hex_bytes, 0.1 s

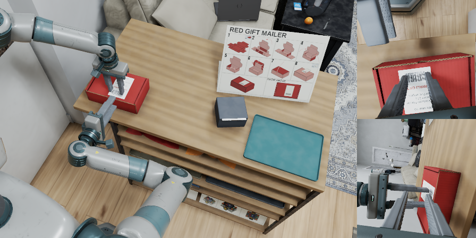R -232 999 678, 29 21 93, -7 98 -20, 38. L -234 1049 782, 1 100 0, -95 0 30, 40. Base. Camera 2003, 2 85 52, 100 -3 0

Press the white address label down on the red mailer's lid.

800800800800800800B127F87FD830800800800B0E800800800
